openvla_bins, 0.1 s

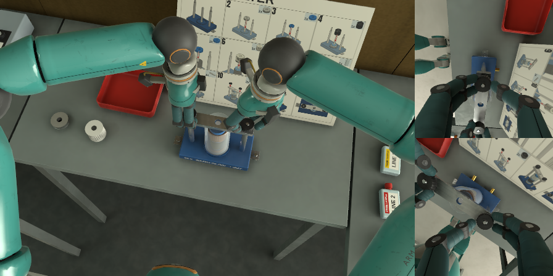R 83 -29 821, -13 38 92, 90 -34 27, 27, tips 0 -23 145, 12 22 147, -12 22 147. L -37 -56 834, 6 42 90, 16 -90 41, 19, tips 0 19 145, 12 -18 146, -12 -18 146. Base. Camera 905, 0 -41 -91

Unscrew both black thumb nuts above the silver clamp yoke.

128 128 128 128 130 132 41 128 129 128 128 129 128 128 127 128 128 128 128 124 112 89 9 128 128 128 128 128 128 128 128 128 128 128 128
